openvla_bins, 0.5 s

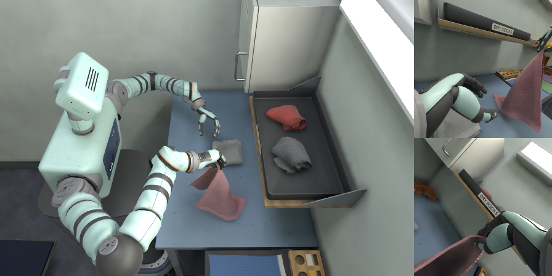R 40 89 909, 41 46 79, 85 -52 -14, 0, tips 13 30 104, 18 41 105, 3 39 106. L 4 -16 1139, -10 99 -7, -99 -10 11, 37, tips 13 -14 104, 18 -64 105, 3 -64 105. Base. Camera 1072, -2 -63 -77

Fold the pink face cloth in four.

117 99 96 128 124 123 0 128 128 128 128 128 128 128 128 128 128 128 128 128 128 128 119 128 128 128 128 128 128 128 128 128 128 128 128
